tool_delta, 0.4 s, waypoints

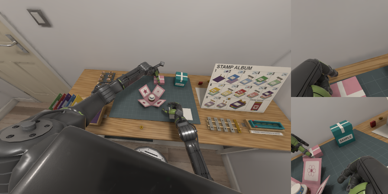R 139 553 311, -59 56 58, 70 1 71, 27, tips 15 18 124, 15 75 125, 6 44 74, -10 40 66, -21 39 60. L 108 561 594, 47 88 -1, -3 0 -100, 69, tips 15 11 123, 15 -101 125, 7 -44 74, -10 -40 66, -22 -39 60. Base. Head 19 55. Camera 614, 0 82 57, 100 0 0

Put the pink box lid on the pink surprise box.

R500500500500500500501t500500500i500500500m500500500r500500500l500500500 L490501524500500500497t500498501i500499499m500500500r500500501l500500500 B500500500
